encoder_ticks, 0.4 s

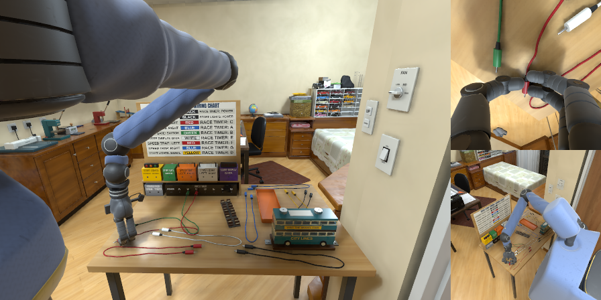R joints 92 24 -126 120 -54 -13 -38, 535 -64 6, -5 5 -100, -79 -61 0, 3, tips 0 -14 159, 15 10 160, -15 14 160. Torso joints 794. Base. Camera -122 -425 556, 95 -4 -31, -5 -100 -2
3091,2325,611,3411,1428,1900,1617,3,0,-14,159,15,10,160,-15,14,160,794,0,0,2048

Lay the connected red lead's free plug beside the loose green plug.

3091,2325,611,3411,1428,1899,1617,10,0,-18,159,15,15,160,-15,18,161,794,0,0,2048
